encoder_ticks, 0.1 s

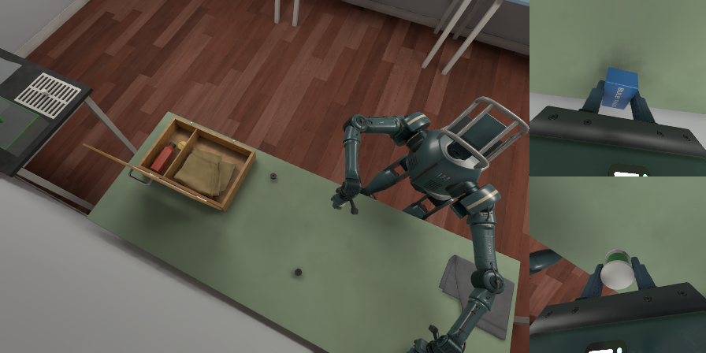R joints 110 20 -102 76 -70 89 -35, 522 -81 980, 0 0 -100, 100 0 0, 47. L joints 80 58 -79 43 79 -65 13, 590 616 856, 36 18 -91, -46 89 -1, 44. Torso joints 309. Base. Camera 1017 121 2235, -18 -36 -91, -88 48 -1
3302,2272,884,2917,1247,3063,1644,47,2961,2704,1154,2535,2951,1311,2197,44,309,0,0,2048

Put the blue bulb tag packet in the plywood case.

3302,2272,884,2918,1246,3063,1645,45,3007,2757,1128,2631,2970,1272,2189,42,309,0,0,2048
